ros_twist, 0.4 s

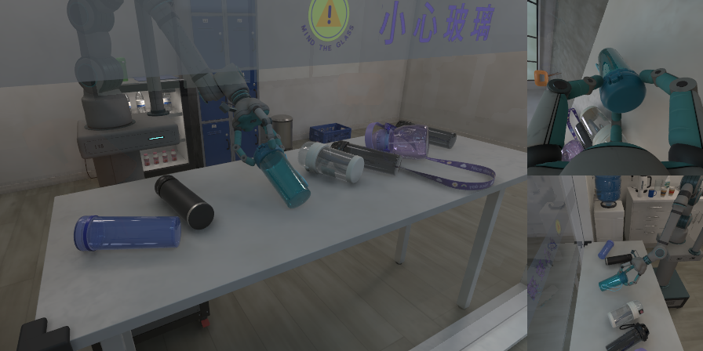R 531 382 127, 77 6 -64, -64 4 -77, 79, tips 0 -34 179, 48 31 180, -47 31 180. Camera 1314 -37 434, -82 42 -40, 46 89 -2

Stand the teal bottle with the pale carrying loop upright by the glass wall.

twist: {linear: {x: 0.060, y: 0.003, z: 0.053}, angular: {x: -0.03, y: 0.44, z: -0.02}}
gripper: {position: 0.064}
thumb: {thumb_x: 0.000, thumb_y: 0.000, thumb_z: 0.000}
index: {index_x: 0.000, index_y: 0.000, index_z: 0.000}
middle: {middle_x: 0.000, middle_y: 0.000, middle_z: 0.000}
